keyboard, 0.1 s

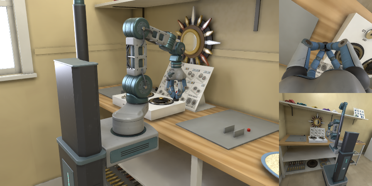R 198 367 1352, 1 100 0, -30 0 95, 16, tips 0 -18 154, 17 0 154, 0 17 154, -17 0 155. Base. Camera 505, 0 25 97, 100 2 0

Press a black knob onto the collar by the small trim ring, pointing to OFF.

> a19 w7 q7 x16
